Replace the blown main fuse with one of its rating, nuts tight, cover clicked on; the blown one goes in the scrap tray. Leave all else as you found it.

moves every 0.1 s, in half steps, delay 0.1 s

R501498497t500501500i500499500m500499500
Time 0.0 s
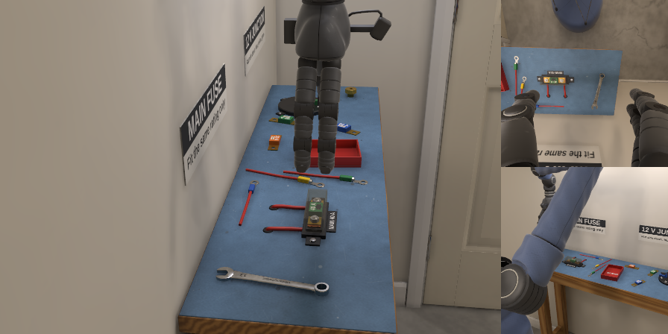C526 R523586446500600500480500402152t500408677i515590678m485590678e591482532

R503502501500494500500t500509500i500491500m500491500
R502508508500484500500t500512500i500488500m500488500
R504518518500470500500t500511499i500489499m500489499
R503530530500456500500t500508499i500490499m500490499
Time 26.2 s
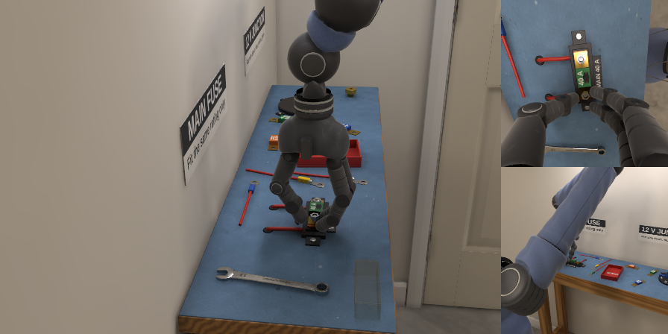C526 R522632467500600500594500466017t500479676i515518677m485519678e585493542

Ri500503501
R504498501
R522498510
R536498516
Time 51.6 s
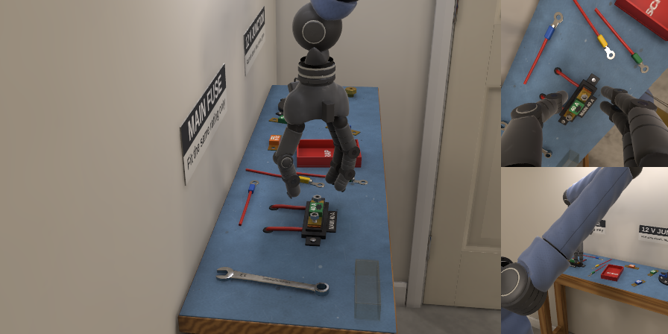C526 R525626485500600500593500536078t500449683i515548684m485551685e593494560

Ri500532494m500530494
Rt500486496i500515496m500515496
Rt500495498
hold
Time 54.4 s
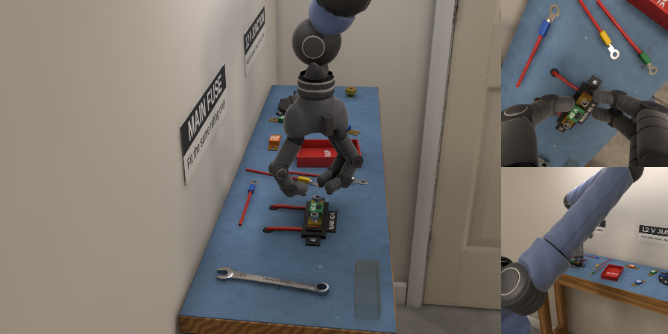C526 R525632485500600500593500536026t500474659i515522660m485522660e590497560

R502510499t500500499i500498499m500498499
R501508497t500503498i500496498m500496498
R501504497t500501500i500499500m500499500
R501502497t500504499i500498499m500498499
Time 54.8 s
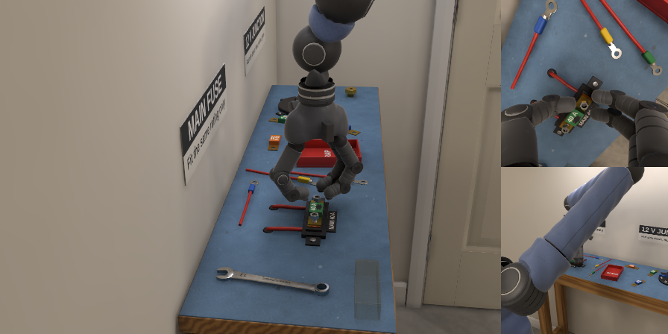C526 R525634485500600500593500536021t500476658i515519659m485520659e589499561

Rt500500501i500502501m500502501
Rt500500501
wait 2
Rt500506500i500496500m500495500
hold
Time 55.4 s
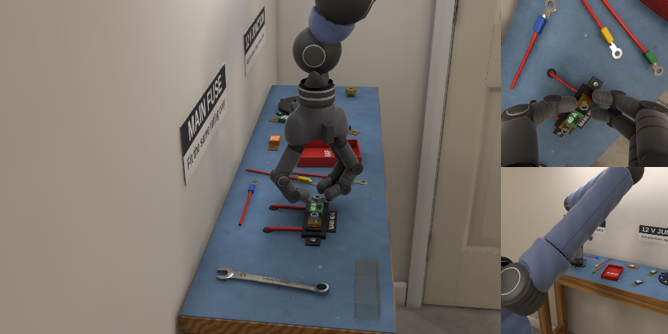C526 R525635485500600500593500536021t500477659i515521660m485521660e589499561

Ri500495500m500495500
Rt500503500i500495500m500495500
Rt500503500i500496500m500495500
Rt500503500i500495500m500495500
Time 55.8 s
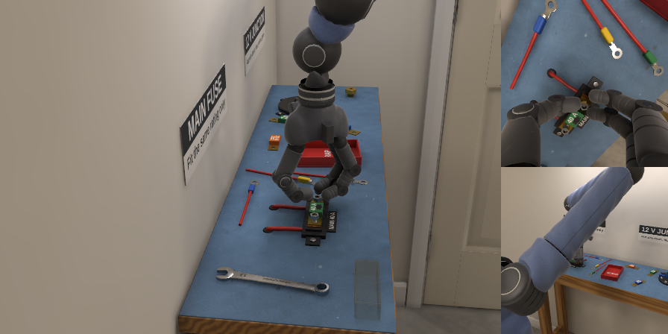C526 R525635485500600500593500536008t500484659i515515660m485514660e589499561

Rt500504500i500495500m500495500
Rt500499499i500495500m500500499
Ri500495500m500500499
Rt500502499i500500499m500497499
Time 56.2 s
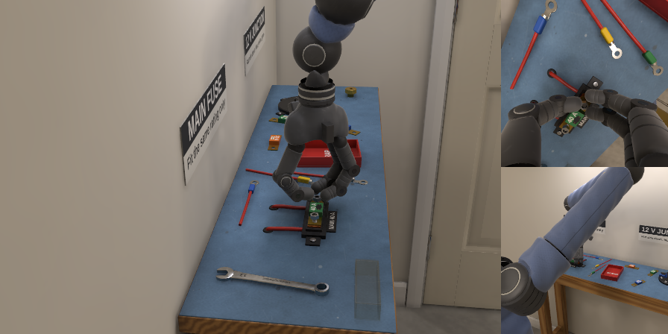C526 R525635485500600500593500536004t500484659i515509660m485513660e589499561

Rt500505498i500500499m500496499
Rt500504499
R501496497
R502492499
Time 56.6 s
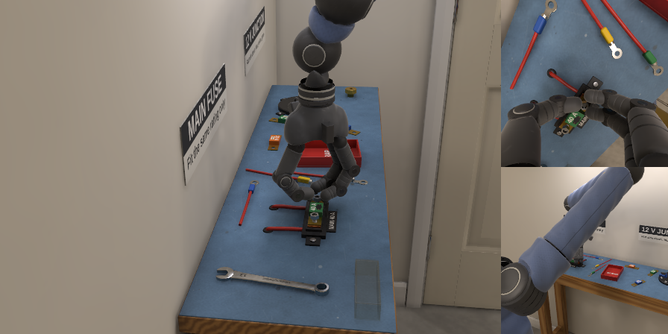C526 R525635485500600500593500536004t500485659i515509659m485513661e589499561

R502484499
R504476499
R515476501500502500500t500504498m500495497e514486504
R534482508500504500500
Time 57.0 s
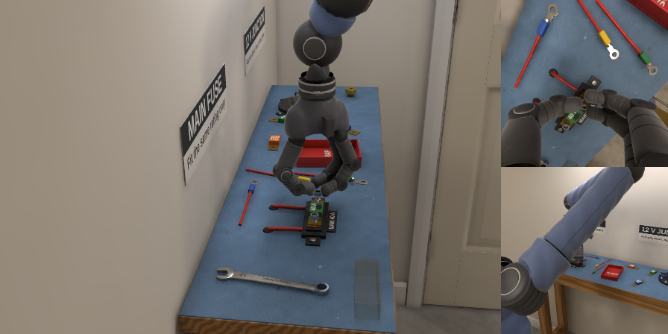C526 R526631486500600500593500536003t500485659i515509659m485513661e590498561

R554488517502504499500
R572494523502506499500
R577504526500506500500
R572518523500506500500e527508546
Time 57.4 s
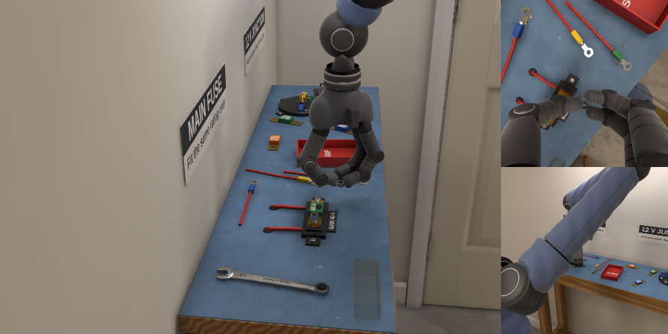C526 R538630490499600500595501532003t500485659i515509659m485513661e596495567

R555530516499506498500e512514530
R533538506
R513538502501502497500
R506530498502502499500
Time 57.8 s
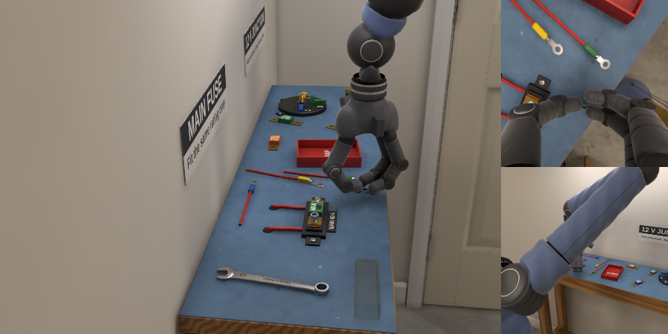C526 R548637493500600500596500529003t500485659i515509659m485513661e600497574

R501516497
R502506499
R502502499
hold
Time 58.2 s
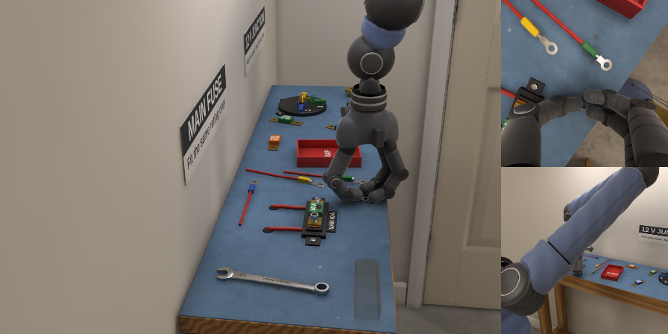C526 R548641493500600500596500528003t500485659i515509659m485513661e597500574

hold
Rt500502499m500496498
Rt500501499m500498499
Rt500499500i500501500m500501500
Rt500498500i500503500m500502500
Rt500496500i500504500m500504500
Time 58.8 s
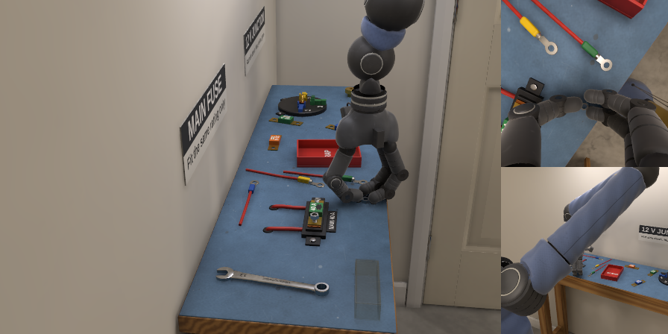C526 R548641493500600500596500528003t500485659i515509659m485514661e597500574

Rt500494500i500507500m500506500
Rt500493500i500510501m500507500
hold
Rt500498500
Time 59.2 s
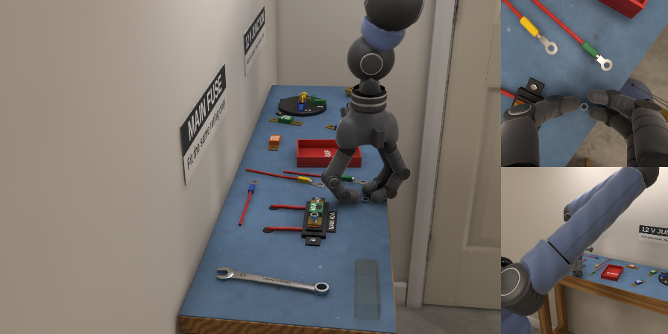C526 R548641493500600500596500528016t500479659i515516659m485519661e597500574

Rm500501499
Ri500501500
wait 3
R501496497
R501492497
R501484497500502500500
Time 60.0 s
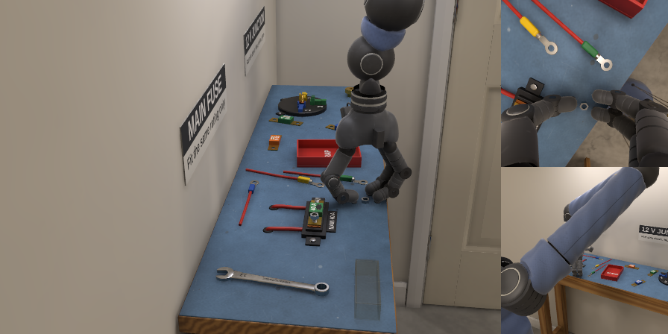C526 R548641493500600500596500528022t500477659i515521660m485522660e597500574

R501472496500510500500
R495460491500522500500
R480456477500538500500e502486487
R467458462500552500500e487490471
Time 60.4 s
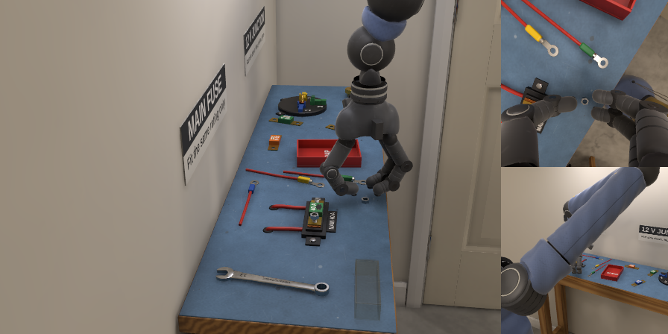C526 R547636493500600500598500520022t500477659i515521660m485522660e599498574

R455470449502560499500e468502460
R446484444500562500500e456514455
R443494440500562500500e451520451
R445496438500564500500e453522450
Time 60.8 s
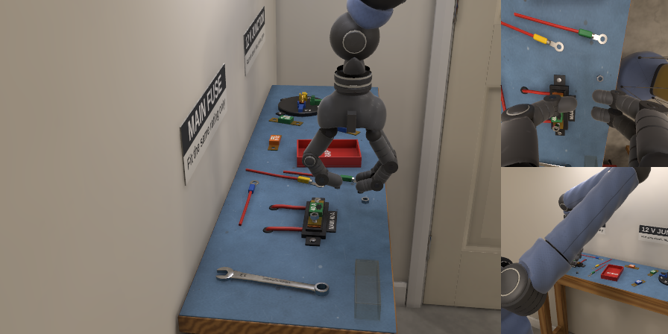C526 R538630483500600500598500478022t500477659i515521660m485522660e593497566

R445498440500562500500
R448498443501558502500
R460506454501550502500
R473514469501536502500
